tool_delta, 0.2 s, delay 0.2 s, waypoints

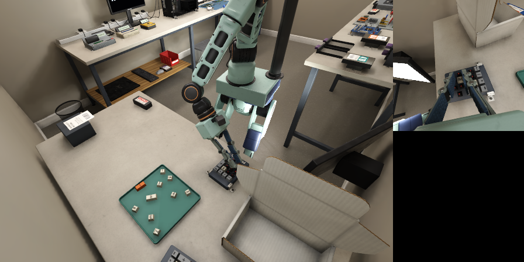R 97 583 437, 47 76 -45, -69 0 -72, 21. Base. Camera 642, -5 70 71, 100 7 0

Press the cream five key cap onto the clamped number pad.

R500563472489501511503 B500500500
